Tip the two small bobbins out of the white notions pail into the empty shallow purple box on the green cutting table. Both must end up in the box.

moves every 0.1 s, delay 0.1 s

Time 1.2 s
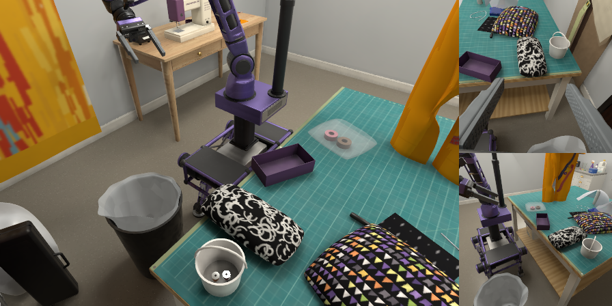C540 R432584464554549431421500438080e476539544

hold
R503502496
R508505490501501501500
R515508481501503501500
R523512472502504502500
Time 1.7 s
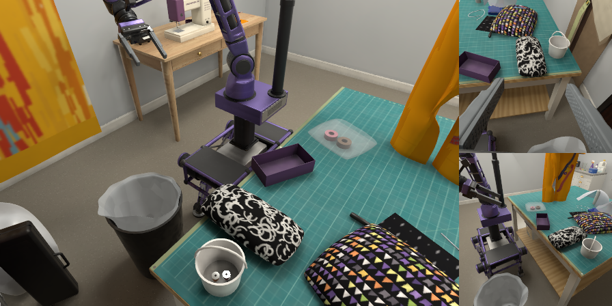C540 R434586461553550431421500439080e477539544

R527515466502505503500
R529516463502506503495
R530516463503506502500
R530517462503506502494
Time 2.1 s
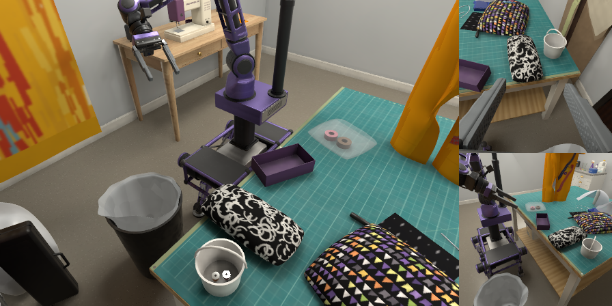C540 R446592445546554429416500446075e484537542

R530517462502506503500
R529516463502506503494
R530516462502505503500
R530517462502505503494
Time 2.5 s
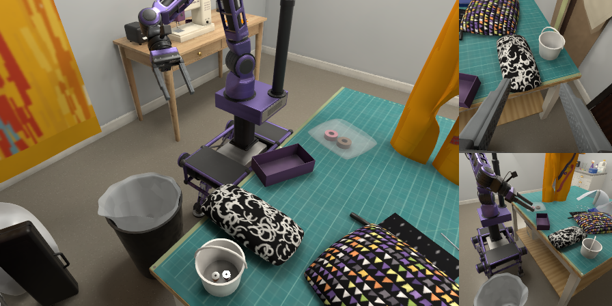C540 R461601426537559428412498453063e488537538

R529517462502506503500
R529517462502506503496
R527518462502506502500
R527519461502506502497
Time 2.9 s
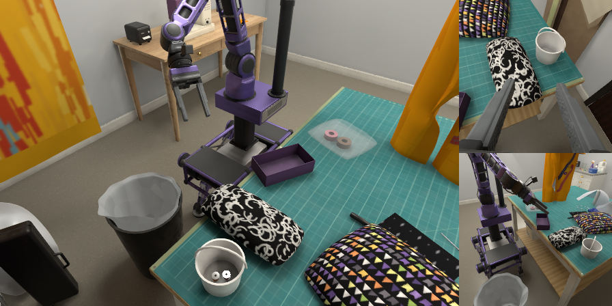C540 R472608411529562428408497460053e488538534

R525521461502505503500
R523523461502505503500
R520526461502505502500
R519527460502505502500
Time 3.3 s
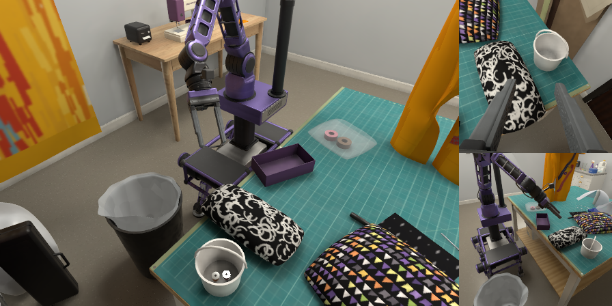C540 R484619391521566428405495468050e485544517

R517528460502505502500
R517529461501505502500
R516529461501505502500
R516529461502504502500
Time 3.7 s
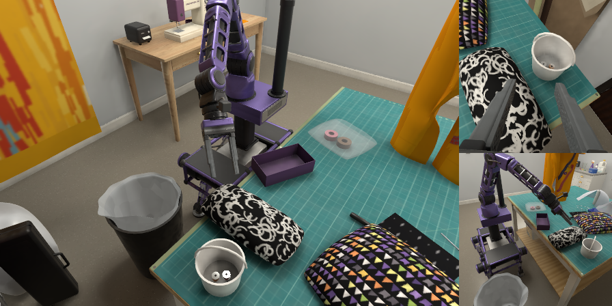C540 R492632374514569429404493474050e491553499

R515528463502504502500
R513526467501504502500
R511520474501503502500
R507514482501502502500
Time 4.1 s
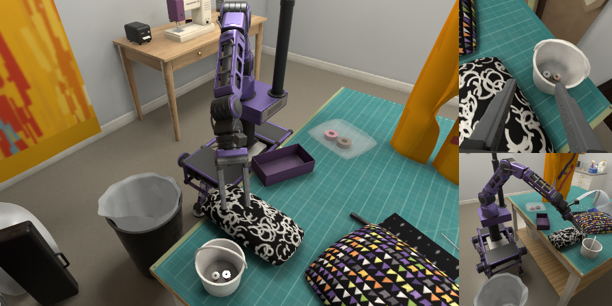C540 R497642360509571430403491479050e499562487

R503507490500502501500
R501503496
hold
R499500500
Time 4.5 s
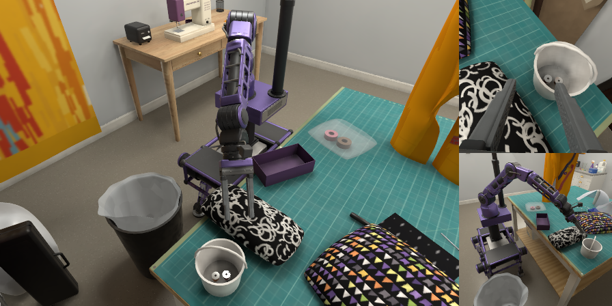C540 R499645356507572430402490481050e503567482

hold
hold
R500505496
R499511490
R499519484
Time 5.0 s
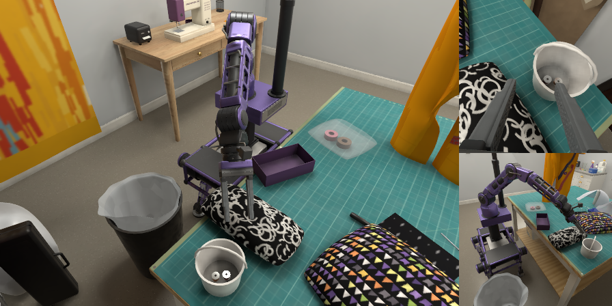C540 R499646355507571430402490481050e503568482

R499525479
R501529475
R502528474
R503523477
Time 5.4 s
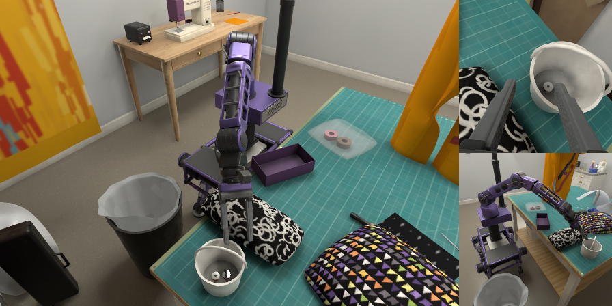C540 R499659344507572431402490481050e503585471

R502519482500500500488
R501513486
R501510490
R500505495499500500500
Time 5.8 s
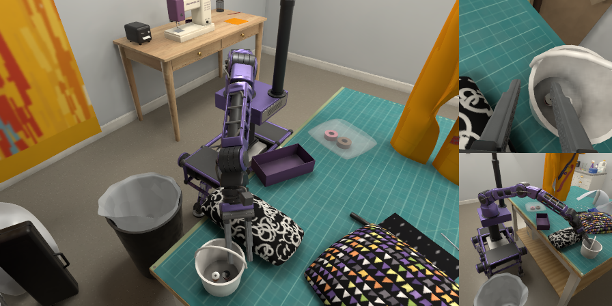C540 R499665338507572431402491481038e504595467

hold
hold
R500500500500500500462
hold
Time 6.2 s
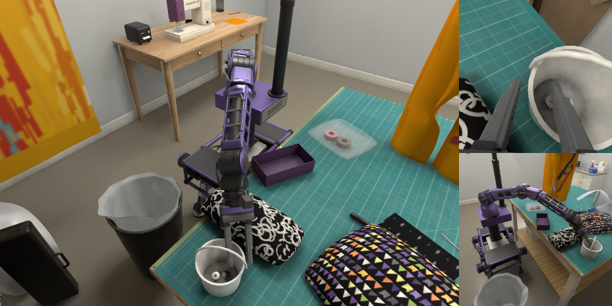C540 R499666337507572430402490481038e504597466

hold
hold
hold
hold
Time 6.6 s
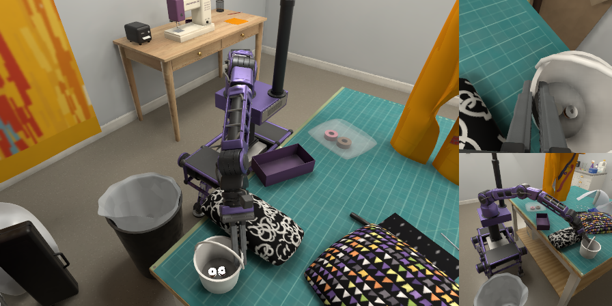C540 R499666337507572431402490481007e504597466

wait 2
R500491500
R500481500
R500471500
R500466500
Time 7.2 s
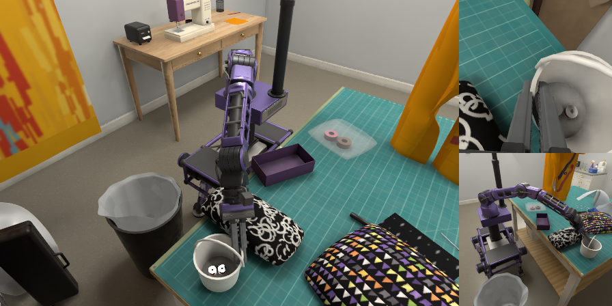C540 R499662337507572431402491481007e504595466

R500463501
R501463503500499500500
R505466509500497500500
R509471518500496500500
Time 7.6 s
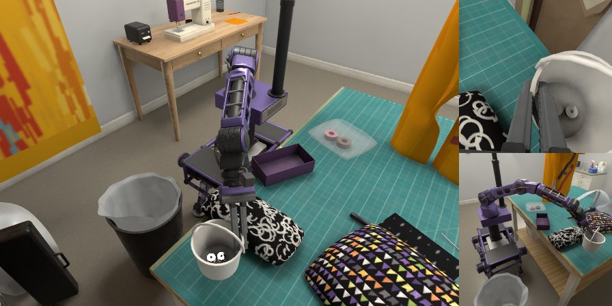C540 R500645338508572431403491479007e505586470

R514480528500494500500e496457524
R518489537500492500500
R520496544500491500500
R523499548501490500500
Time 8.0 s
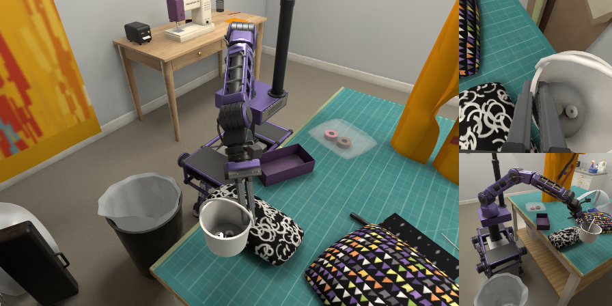C540 R505637349513571431405490472007e503571479

R523501549501490500500
R523501549501490500500
R522500549501490500500
R522500549501490500500
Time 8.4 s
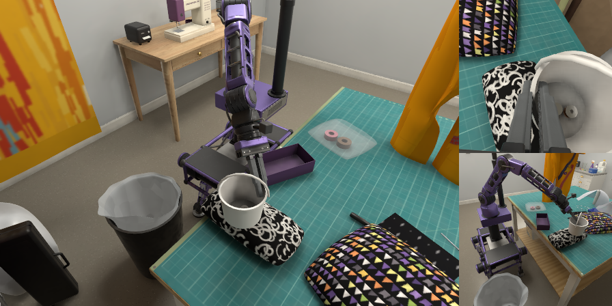C540 R516637371523571434410490458007e498556493

R522500549501490500500
R522500549501490499500
R523501549502491499500
R524501548504492498500
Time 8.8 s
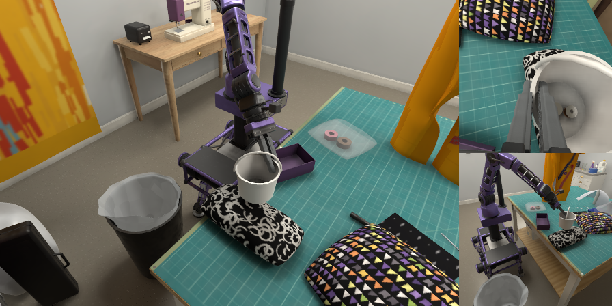C540 R527637395534571439418491444007e493545510

R526502548505494497500
R526503547507496497500
R529503546509498496500
R531503544510500495500
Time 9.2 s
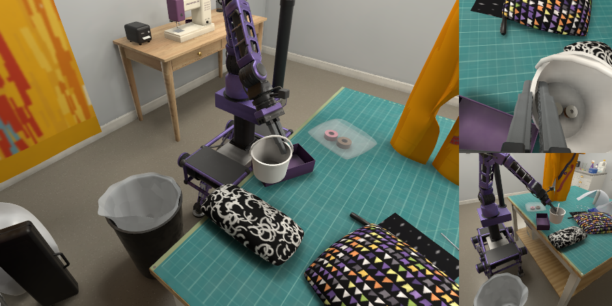C540 R539638417542574448422499437007e497540521

R531502541512504494500
R532500537513506494500
R528499528512508494500
R522498519510508494500
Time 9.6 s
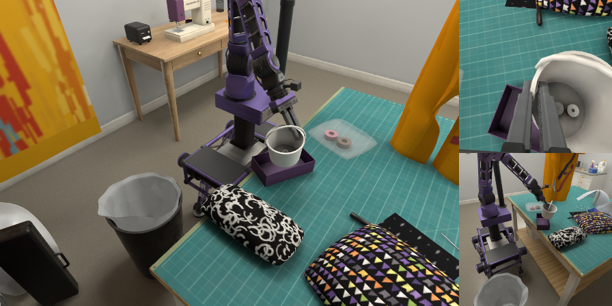C540 R552638432545578457420515442007e502537528

R514498511507506495500
R509498506505504497500
R505499503
hold
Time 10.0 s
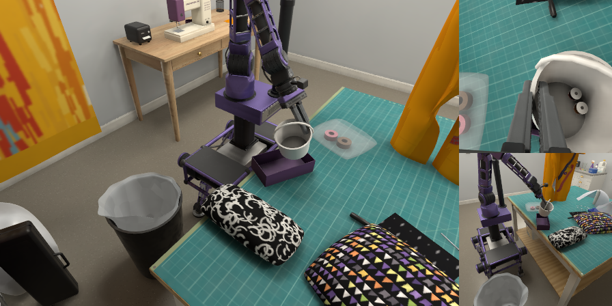C540 R559638438547580463416528453007e505537530

R500500500500500500500
hold
R500500500500501499500
R504499503502503498500
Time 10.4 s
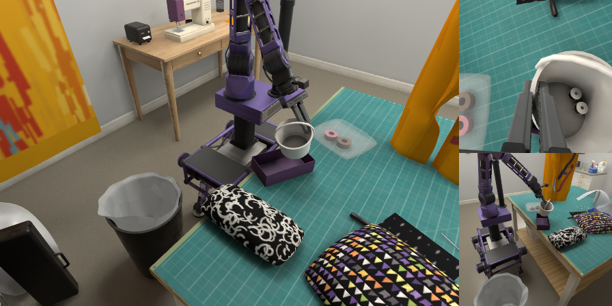C540 R560638438547580463416528453007e505537530

R510498506505506496500
R516497508509510493500
R519497509512513490500
R519497508513515488500
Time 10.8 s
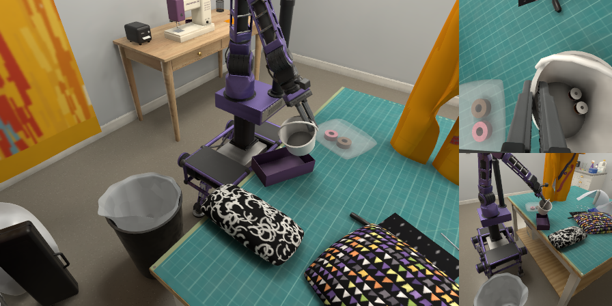C540 R566637441551579466414542471007e506537531

R516497506513516487500
R511498503512515485500
R506498499511515484500
R499499494511514483500e489503490
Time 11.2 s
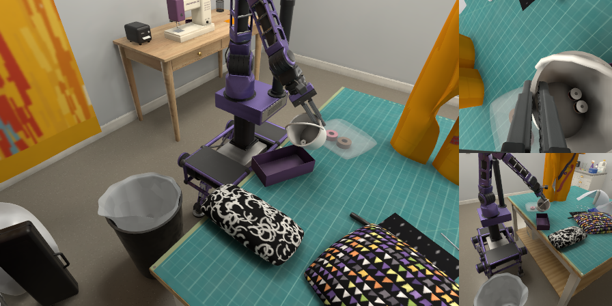C540 R571636443559574467421561497007e506537530

R495500491511513482500e485505486
R490501487510513481500
R487502487509512480500
R483503487508511479500
